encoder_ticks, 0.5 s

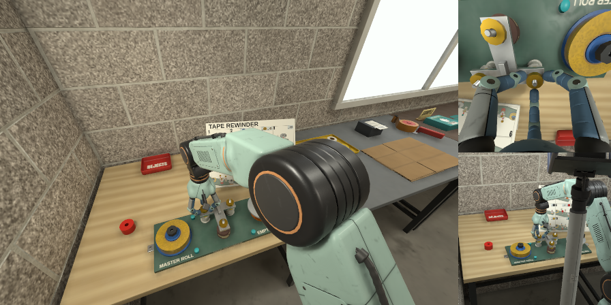R joints -29 30 80 -6 61 -42, 484 270 75, 0 0 -100, 29 96 0, 33, tips 0 -24 146, 21 13 146, -22 12 146. Torso joints 185. Base. Camera 65 205 619, 81 -5 -58, -6 -100 0
1718,2391,2954,1979,2743,1574,33,0,-24,146,21,13,146,-22,12,146,185,0,0,2048

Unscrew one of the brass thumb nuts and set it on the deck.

1718,2392,2953,1980,2744,2255,35,0,-25,146,22,13,146,-22,13,146,185,0,0,2048
